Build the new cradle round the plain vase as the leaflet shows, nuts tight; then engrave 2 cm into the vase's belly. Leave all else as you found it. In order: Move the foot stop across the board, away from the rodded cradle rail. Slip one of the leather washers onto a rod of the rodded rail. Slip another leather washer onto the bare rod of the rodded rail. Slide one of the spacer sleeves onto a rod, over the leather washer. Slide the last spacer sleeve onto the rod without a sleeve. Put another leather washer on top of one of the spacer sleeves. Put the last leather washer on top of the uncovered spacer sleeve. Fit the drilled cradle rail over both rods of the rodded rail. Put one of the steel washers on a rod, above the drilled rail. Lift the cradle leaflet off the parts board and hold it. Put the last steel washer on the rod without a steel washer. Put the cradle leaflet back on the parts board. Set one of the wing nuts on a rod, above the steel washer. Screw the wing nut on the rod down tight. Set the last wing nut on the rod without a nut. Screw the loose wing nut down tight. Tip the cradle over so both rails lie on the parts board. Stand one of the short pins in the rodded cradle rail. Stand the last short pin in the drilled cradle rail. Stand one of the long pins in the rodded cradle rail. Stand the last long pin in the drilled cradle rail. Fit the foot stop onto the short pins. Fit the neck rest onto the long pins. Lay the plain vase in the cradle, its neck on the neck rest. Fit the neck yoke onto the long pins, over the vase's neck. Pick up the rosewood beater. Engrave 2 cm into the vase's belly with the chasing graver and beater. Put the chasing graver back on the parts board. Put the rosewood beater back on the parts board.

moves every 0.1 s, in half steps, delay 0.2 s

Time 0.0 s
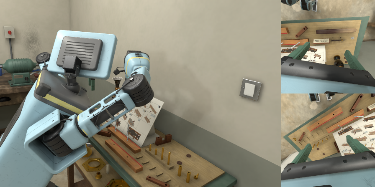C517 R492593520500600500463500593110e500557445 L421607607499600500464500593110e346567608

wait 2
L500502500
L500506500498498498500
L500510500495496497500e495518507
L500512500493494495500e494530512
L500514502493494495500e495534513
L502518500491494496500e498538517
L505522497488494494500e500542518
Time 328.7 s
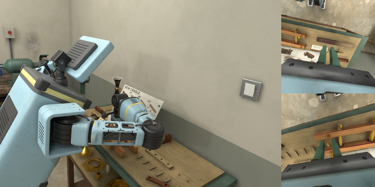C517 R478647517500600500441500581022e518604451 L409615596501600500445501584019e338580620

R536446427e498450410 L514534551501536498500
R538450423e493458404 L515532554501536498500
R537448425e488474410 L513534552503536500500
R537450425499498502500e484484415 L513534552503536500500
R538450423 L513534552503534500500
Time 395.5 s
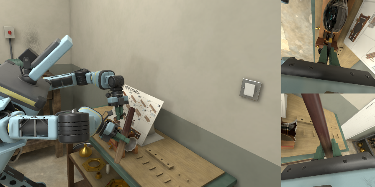C517 R492635483587549503541432439022e451580409 L478630535516596477583500556009e410587597

hold
R497502503506502500500 L500508500
R496504505515508500500 L502518501499500502500
R496508507520512502500 L504520501
R494510511525514502500 L502514501
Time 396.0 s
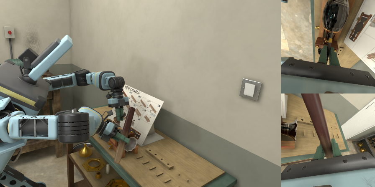C517 R492635483587549503540433438022e451580409 L478631534517596477583499556009e410588597

R493510510527514500500 L500506500
R493508510525514500500
R493506508519512500500
R496504505513508500500 L500500500
R497502501508504501500
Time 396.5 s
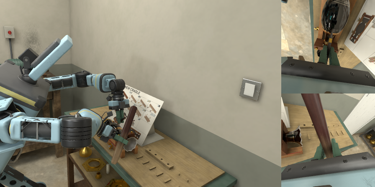C517 R490638486587550503532449420022e453585411 L479634534516596476583500556009e411590596

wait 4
L500502500
hold
hold
L500504500502500501500
R495506509492496499500 L498504499505500504500
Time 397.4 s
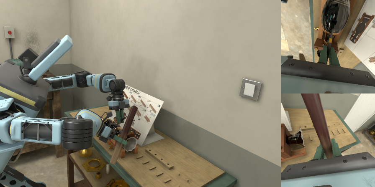C517 R490638486587550503529454416022e453587412 L479635534516596477583500556009e411590596

R470544543456476499500 L498504499
R447576573425458499500e528498629
R458556558444468499500e518498602
R489512515487492500500e502496528
R525462462535518503500
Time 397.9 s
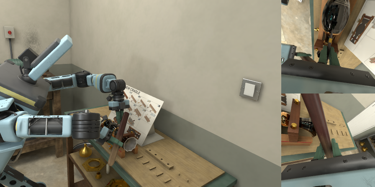C517 R483648496587549502542429443023e457587426 L479635534514597479583500556009e412589595

R552424428569538501500 L502500492
R541438444554530501500
R515476480521512500500
L499500504
hold
